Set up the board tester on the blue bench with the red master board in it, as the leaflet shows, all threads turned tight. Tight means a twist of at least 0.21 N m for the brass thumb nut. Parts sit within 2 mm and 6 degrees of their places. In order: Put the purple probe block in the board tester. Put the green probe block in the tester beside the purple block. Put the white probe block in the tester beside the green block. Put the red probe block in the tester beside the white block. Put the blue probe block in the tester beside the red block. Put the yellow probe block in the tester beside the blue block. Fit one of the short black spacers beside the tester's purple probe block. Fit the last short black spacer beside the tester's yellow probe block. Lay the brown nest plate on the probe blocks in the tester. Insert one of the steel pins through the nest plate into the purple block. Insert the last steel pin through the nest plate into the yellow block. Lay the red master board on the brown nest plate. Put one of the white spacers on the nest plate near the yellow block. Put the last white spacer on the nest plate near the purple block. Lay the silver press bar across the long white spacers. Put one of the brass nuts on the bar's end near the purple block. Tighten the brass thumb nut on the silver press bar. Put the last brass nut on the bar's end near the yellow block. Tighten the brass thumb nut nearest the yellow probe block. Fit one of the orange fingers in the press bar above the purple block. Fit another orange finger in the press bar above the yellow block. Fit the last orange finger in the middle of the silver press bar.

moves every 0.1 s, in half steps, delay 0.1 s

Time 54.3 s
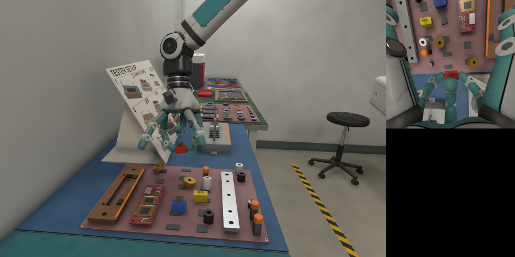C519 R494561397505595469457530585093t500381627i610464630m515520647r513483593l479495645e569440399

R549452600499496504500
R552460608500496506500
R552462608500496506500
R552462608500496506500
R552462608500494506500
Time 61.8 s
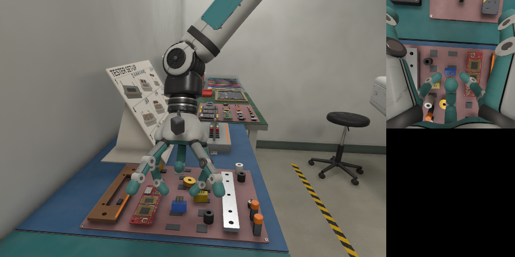C519 R495569352497592461443531576096t500381627i610464630m517523647r513483593l473492646e569439381

R503536500
R503530503
R503516503
R504504501
R503498500
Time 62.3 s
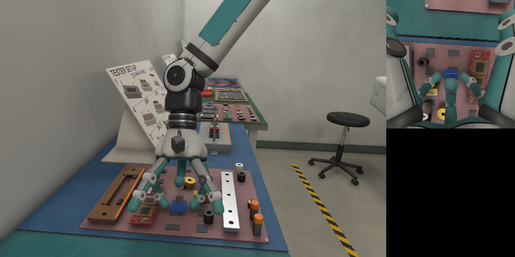C519 R495576352497592461443531576096t500381627i610464630m517523647r513483593l473492646e566443381

hold
Rm496495500l506502501
hold
Rl505501500
hold
Rl502500499
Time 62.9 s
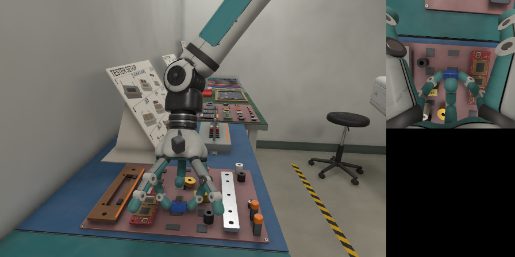C519 R495576352497592461443530576093t500381627i610464630m514519647r513483593l477493647e566443381

Rm499498499l503501499
Rm498497499l503501499
Rl504502499
Rm497496498
hold
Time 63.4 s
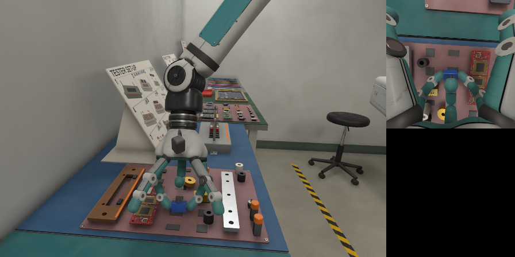C519 R495576352497592461443530576092t500381627i610464630m514518647r513483593l479493647e566443381

Rm496497498l503503498
Rm495498498
hold
R502494501
R502476501
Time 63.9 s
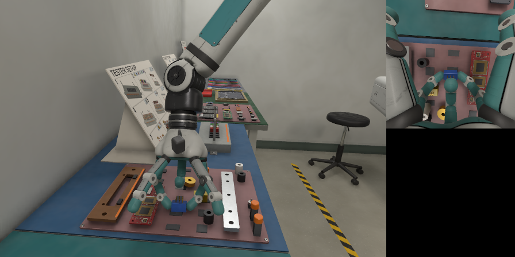C519 R495576352497592461443530576092t500381627i610464630m513518647r513483593l478493647e566443381

R503454503
R507434514
R511422533
R519432567504502498500
R527450594507502498500
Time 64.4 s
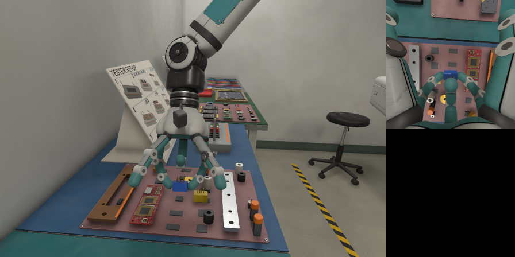C519 R496561357497592461443530576092t500381627i610464630m513518647r513483593l478493647e574432385

R531464611508502499500
R533470618510502498500
R535474622510502498500
R535474622510502498500
R535474622510502498500
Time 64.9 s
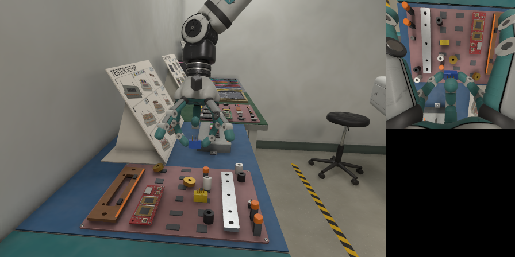C519 R503553385497595468445525579092t500381627i610464630m512519647r513483593l478493647e581426394

R533474621510502498500
R532474622510502498500
R532474622510502498500
R533472621510502498500
R533476621510502498500
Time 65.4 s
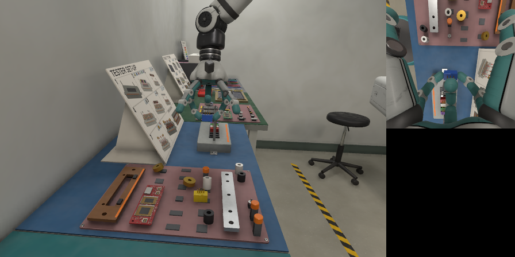C519 R512546418498597476447519582092t500381627i610464630m512519647r513483593l478493647e589422405

R533494615510502498500
R529516601
R519544569504500498500
R511568539
R505576515
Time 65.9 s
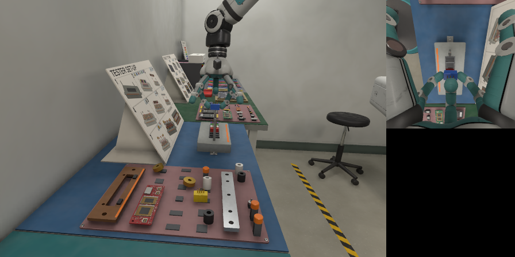C519 R520550446499598481448515584092t500381627i610464630m512519647r513483593l478493647e588427417

R505570504
R503556500
R501542498
R500522500
hold
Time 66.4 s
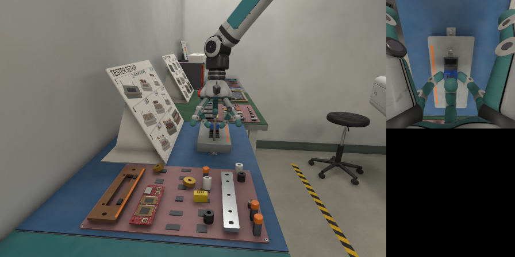C519 R520565448499598482448515584092t500381627i610464630m512519647r513483593l478493647e584433420

R503498500
R503498500
R502500501502500501500
R503502500500498503500
R503504500499496504500
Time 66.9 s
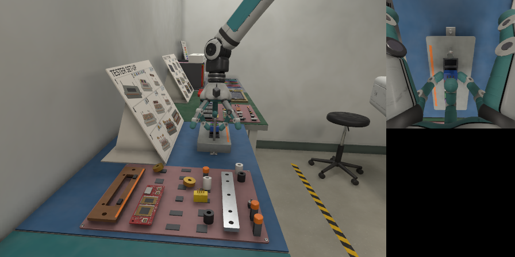C519 R520567448499598482448514584092t500381627i610464630m512519647r513483593l478493647e583434421

R503506500
R503506500
hold
R501500498
R503500500
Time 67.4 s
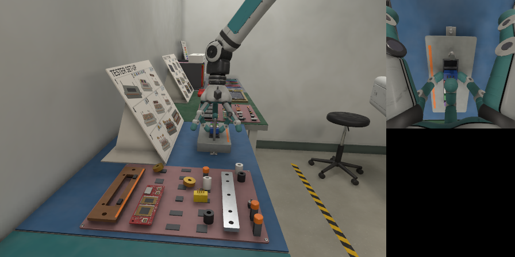C519 R520568447497598482446514583092t500381627i610464630m512519647r513483593l478493647e583434421

R503502500
hold
R502502501
R502502501
R503502500
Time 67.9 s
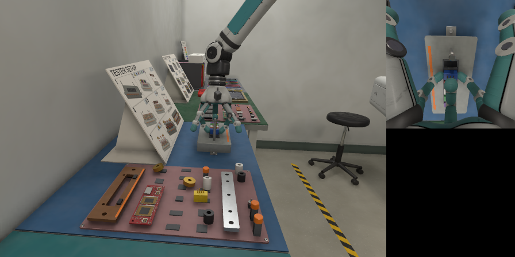C519 R520569448497598482446514583092t500381627i610464630m512518647r513483593l478493647e583435421

hold
hold
hold
Rm504505499l493498500
Rl494498499
Rl494498499
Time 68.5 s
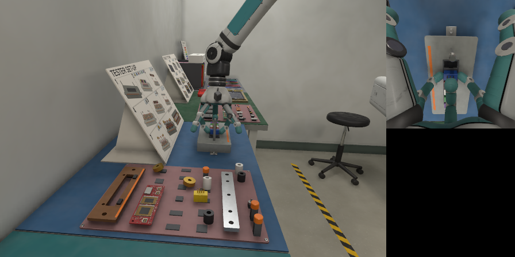C519 R520569447497598482446514583094t500381627i610464630m515521646r513483593l474492646e583435421

Rm503504500l497499500
Rm501501501l500500501
Rl501500501
Rm500499501
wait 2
R501478498
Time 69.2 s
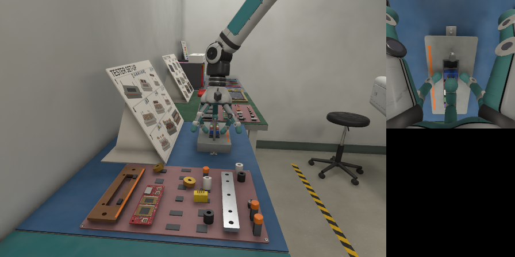C519 R520569447497598482446514583096t500381627i610464630m517524647r513483593l473491647e583435421

R499456492
R498438469
R494436442497498500500
R486456412
R482484389494500500500
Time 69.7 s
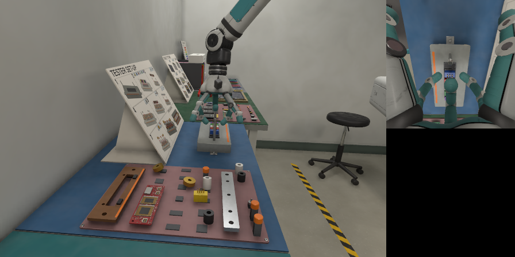C519 R519558441497598481446514583096t500381627i610464630m517523647r513483593l473492647e587428416

R481502378493500499500
R481508378493500499500
R481510378493500499500
R484510378493498499500
R484510378492498501500
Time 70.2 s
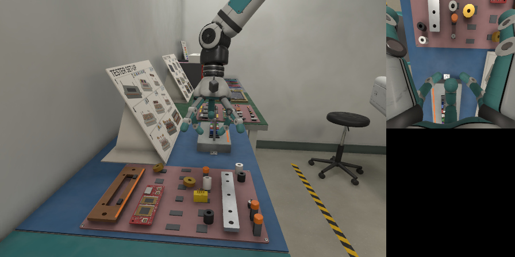C519 R513558409498597477446518582096t500381627i610464630m517523647r513483593l473491647e584425402

R481508378492500501500
R481508378492500501500
R481510381
R485518392494500500500
R487526407494500500500
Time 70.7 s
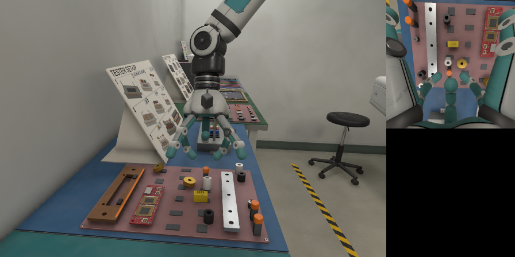C519 R508561375498596472445523580096t500381627i610464630m517523647r513483593l473491647e580427389

R491530442
R497530473
R501518493
hold
R502496501499500502500
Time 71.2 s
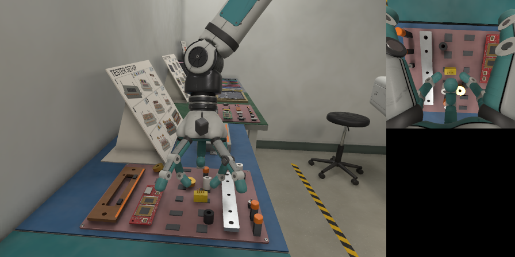C519 R506568361499595470445525580096t500381627i610464630m517523647r513483593l473491647e575432383

hold
R503500503
R504514501
R504526501
R503532500
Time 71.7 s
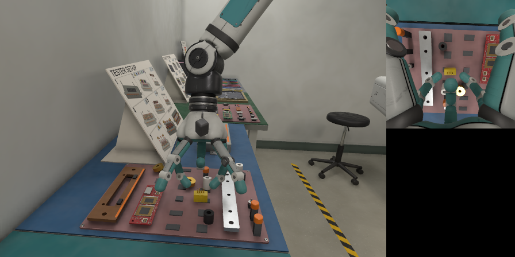C519 R506570361498595469445525580096t500381627i610464630m517523647r513483593l473491647e574433383

R503528500
R503516500
hold
hold
hold
hold
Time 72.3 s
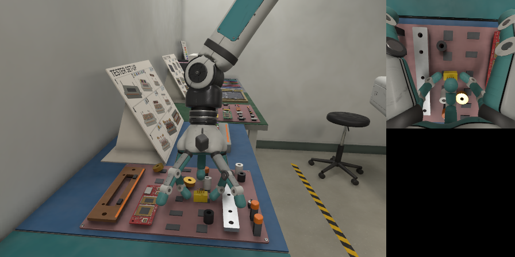C519 R506576361498595469445525580096t500381627i610464630m517523647r513483593l473491647e571436383

Rm496495500l506502500
hold
hold
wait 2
Rm499497499l502500499
Rm498497499l503500498
